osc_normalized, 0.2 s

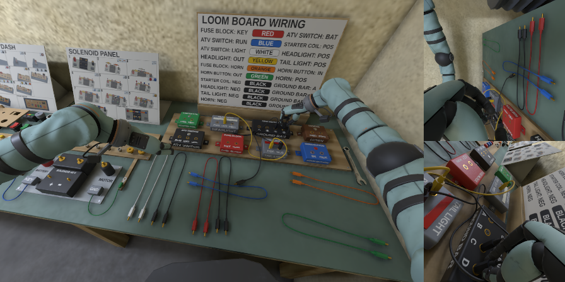R 627 -337 65, 5 -2 -100, 45 89 0, 0, tips 8 31 104, 14 47 105, 5 38 53. L 442 116 165, 58 -27 -77, 42 91 0, 12, tips 14 -22 90, 14 -57 92, 5 -36 62. Base. Head -3 43. Camera 121 -3 543, 67 -4 -74, -5 -100 1

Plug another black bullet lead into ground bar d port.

[0.007, -0.001, 0.033, 0.000, 0.000, 0.000, 1.00, 0.000, 0.000, 0.000, 0.000, 0.000, 0.000, 0.000, 0.000, 0.000, 0.003, -0.002, -0.001, 0.000, 0.000, 0.000, 0.69, 0.000, 0.000, 0.000, 0.000, 0.000, 0.000, 0.000, 0.000, 0.000, 0.000, 0.000, 0.000, 0.000, 0.000]
